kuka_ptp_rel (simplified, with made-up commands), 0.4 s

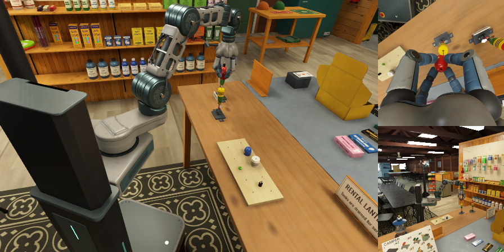R joints 30 -4 28 74 0 79 15, 600 -274 1038, -1 0 -100, 76 -65 -1, 27, tips 0 -24 157, 24 0 157, 0 22 157, -23 0 157. Torso joints 591. Base. Camera -453 -452 1505, 76 25 -60, 33 -94 2

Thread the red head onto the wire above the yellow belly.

PTP_REL {A1 -0.33, A2 0.22, A3 0.45, A4 -0.47, A5 -0.76, A6 -0.35, A7 1.46}
GRIP(12.3)
